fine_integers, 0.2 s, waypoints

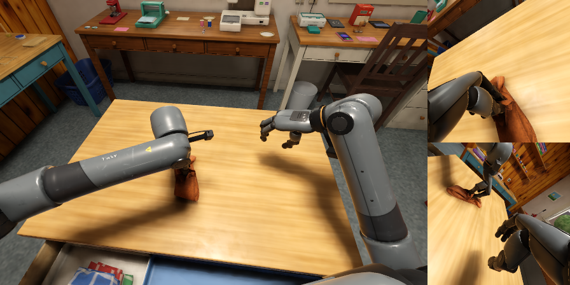R 479 -276 234, 24 3 -97, 61 77 17, 46, tips 16 16 124, 26 78 125, 6 78 125, -13 41 67. L 487 1 149, -37 -1 -93, -93 -2 37, 0, tips 15 -38 125, 24 -52 125, 6 -52 125, -14 -43 56. Base. Head -12 49. Camera 127 -16 677, 65 -13 -75, -20 -98 0
47864,-27570,23412,9756,27462,1556,4572,1644,1559,12358,2633,7753,12464,560,7809,12492,-1312,4053,6702,48733,138,14934,20333,-19887,-3788,0,1509,-3761,12469,2389,-5191,12537,560,-5190,12510,-1354,-4261,5620,0,0,0,-2010,8515

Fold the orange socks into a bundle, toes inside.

47857,-27560,23418,9732,27478,1528,4612,1655,1600,12337,2595,7749,12464,560,7816,12488,-1324,4061,6703,49003,90,14800,20251,-19979,-3812,1031,1710,-2815,12315,2540,-6602,12540,560,-6606,12404,-1353,-4102,6334,1,0,2,-2006,8520
